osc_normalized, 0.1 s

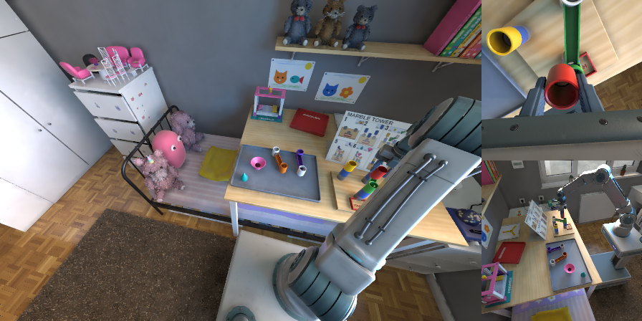R 539 -311 213, 0 0 -100, -42 -91 0, 38. Base. Camera -3 169 783, 61 16 -77, 25 -97 0

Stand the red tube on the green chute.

[-0.055, -0.014, -0.026, 0.000, 0.000, 0.000, 0.47, 0.000, 0.000, 0.000]
